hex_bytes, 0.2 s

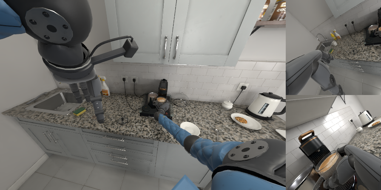R 172 503 747, -23 21 95, 96 -10 25, 74, tips 16 1 124, 28 92 125, 6 90 124, -16 88 121. L -137 164 223, 0 100 0, 56 0 -83, 96, tips 17 13 122, 29 -106 124, 6 -107 125, -18 -107 121. Camera 1550, 0 50 87, 100 0 0

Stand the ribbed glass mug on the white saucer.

80A8037FD800800800636800800800800800800800800800800800800800800800800800800000800800800800800800800800800800800800
